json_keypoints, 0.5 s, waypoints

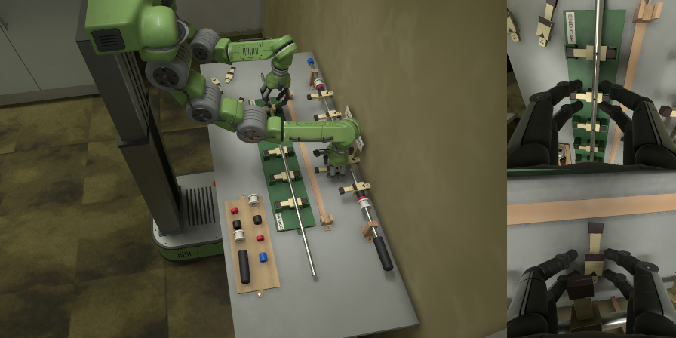R 600 -284 25, 0 12 -99, 5 99 12, 39, tips 18 -28 146, 18 27 147, -18 27 147, -18 -27 146. L 426 -6 135, -11 0 -99, 99 0 -11, 25, tips 19 21 147, 18 -21 146, -18 -20 146, -18 21 146. Base. Camera 179 -1058 1231, 9 56 -82, 99 -17 -1
{"right": {"points": [600.1, -297.9, 144.6, 598.9, -312.8, 22.0, 602.1, -254.8, 28.8], "thumb": [18.4, -27.6, 146.4], "index": [18.4, 26.9, 146.5], "middle": [-18.4, 26.9, 146.7], "ring": [-18.4, -26.9, 146.4]}, "left": {"points": [438.8, -5.5, 254.7, 448.6, -5.8, 133.0, 403.5, -5.7, 137.8], "thumb": [18.8, 20.6, 146.9], "index": [18.4, -20.8, 146.4], "middle": [-18.4, -20.4, 146.2], "ring": [-18.4, 20.6, 146.1]}, "base": [0.0, 0.0, 0.000]}

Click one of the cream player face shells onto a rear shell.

{"right": {"points": [606.4, -291.9, 136.8, 603.9, -308.3, 14.4, 611.4, -250.3, 20.6], "thumb": [18.4, -27.9, 147.1], "index": [18.4, 26.8, 146.5], "middle": [-18.4, 26.7, 146.7], "ring": [-18.4, -26.7, 146.4]}, "left": {"points": [439.2, -5.5, 254.5, 449.1, -5.7, 132.8, 403.6, -5.7, 137.7], "thumb": [18.7, 20.8, 146.9], "index": [18.4, -21.1, 146.9], "middle": [-18.4, -20.3, 146.3], "ring": [-18.4, 21.0, 146.2]}}
